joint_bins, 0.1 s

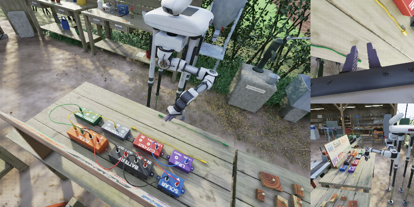R joints -100 85 88 120 -101 -80 -67, 596 200 107, 15 -32 -94, 72 -62 33, 22. Torso joints 662. Base. Camera 1208 311 854, -67 -24 -71, -42 90 9

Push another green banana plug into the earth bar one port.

122 126 130 128 117 123 118 50 128 128 128 128
